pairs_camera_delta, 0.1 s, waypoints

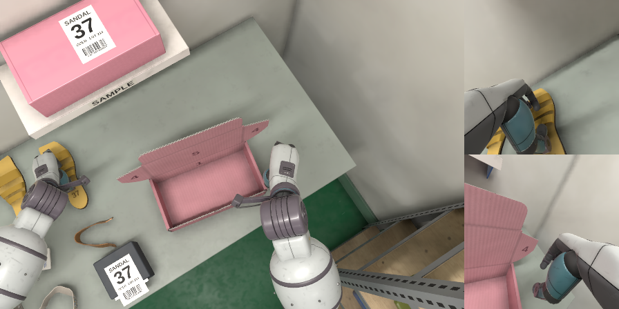R 106 27 1078, -7 7 100, 31 -95 9, 20, tips 21 30 153, 22 86 154, 8 54 93. L -506 60 1250, -1 23 97, 58 79 -18, 19, tips 24 -31 133, 25 -87 134, 8 -55 80. Base. Camera 1245, 0 -24 -97

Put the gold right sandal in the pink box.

R: position x=+0 y=+1 z=+1 grip=+1 thumb thumb_x=+0 thumb_y=-1 thumb_z=-1 index index_x=+0 index_y=+0 index_z=+0 middle middle_x=+1 middle_y=+0 middle_z=-1 | L: position x=+2 y=-2 z=-31 rotation rx=-1.1 ry=+0.3 rz=-0.1 grip=-15 thumb thumb_x=+1 thumb_y=-6 thumb_z=-1 index index_x=+1 index_y=+7 index_z=-1 middle middle_x=+0 middle_y=-1 middle_z=-1 | base forward=+0 left=+0 turn_left=+0.0
